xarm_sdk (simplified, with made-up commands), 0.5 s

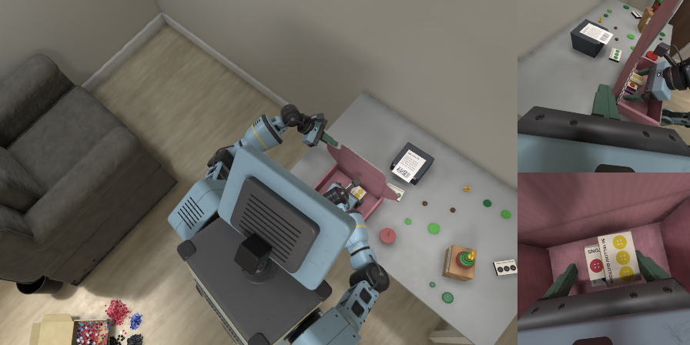R 477 97 18, 49 7 -87, 13 -99 0, 100. L 536 250 162, 35 -73 -59, -90 -43 -1, 0. Base. Camera 53 -243 1689, 12 36 -92, 76 -63 -15
right.set_servo_cartesian([477.2, 96.5, 18.2, -180.0, -29.6, 7.5])
right.set_gripper_position(776)
left.set_servo_cartesian([536.1, 250.2, 161.5, -179.1, -54.0, -65.1])
left.set_gripper_position(0)
base.move(0.0, 0.0, 0.0)

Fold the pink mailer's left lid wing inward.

right.set_servo_cartesian([476.5, 96.4, 13.0, -179.8, -29.2, 7.4])
left.set_servo_cartesian([515.4, 253.9, 155.1, -179.5, -54.5, -64.8])
base.move(-0.1, 0.1, 0.0)
